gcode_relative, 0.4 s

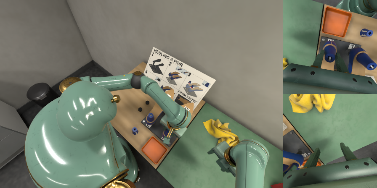R 501 -349 980, 1 0 -100, -1 -100 0, 66. L 414 -133 940, -1 0 -100, -27 96 0, 36. Base. Camera 200 -222 1622, 27 45 -85, 85 -53 -1

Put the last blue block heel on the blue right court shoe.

T2 G91 G1 X0.7 Y0.0 Z-0.8 A0.0 B0.0 C0.0 S55.2
